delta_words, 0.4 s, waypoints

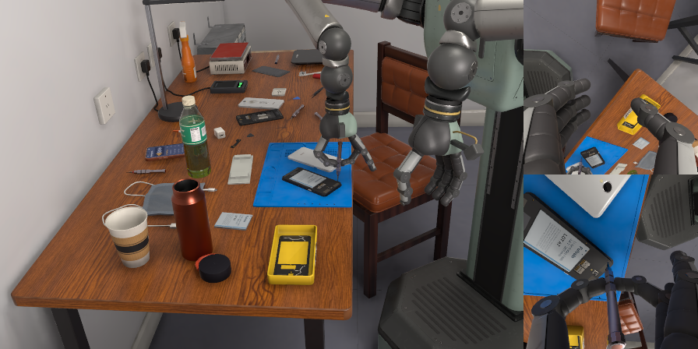R 142 711 1265, 1 100 -8, 100 0 7, 5, tips 0 -13 129, 23 81 144, 0 10 131, -23 81 144. L 245 553 862, -16 98 -8, -90 -18 -40, 52, tips 0 36 145, 23 -34 146, 0 -34 146, -23 -34 146. Base. Camera 770, -4 49 87, 100 8 0

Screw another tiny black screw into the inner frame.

R left 1 down 3 near 2 cw 56 close 5t500522483i500501500m500467469r500501500 L right 0 close 1t500500500i500500500m500500500r500500500 B500500500
